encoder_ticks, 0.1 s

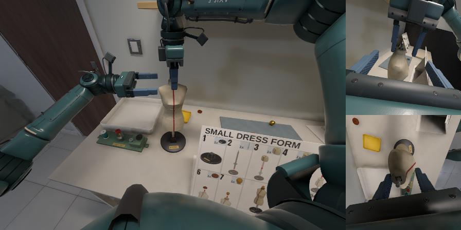R joints 128 26 -114 83 -57 90 -30, 487 -133 362, 1 -1 -100, -98 17 -1, 54. L joints 66 22 -55 78 138 -58 112, 502 -66 361, -19 -98 -1, -98 19 -1, 110. Torso joints 411. Base. Head -16 41. Camera 110 -23 547, 72 -21 -66, -28 -96 0
3508,2347,756,2996,1401,3074,1706,54,2799,2293,1426,2933,3622,1383,3322,110,411,0,0,2048,1866,2517

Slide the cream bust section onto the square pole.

3523,2343,768,2971,1413,3108,1693,54,2799,2293,1426,2935,3622,1383,3323,110,411,0,0,2048,1866,2517
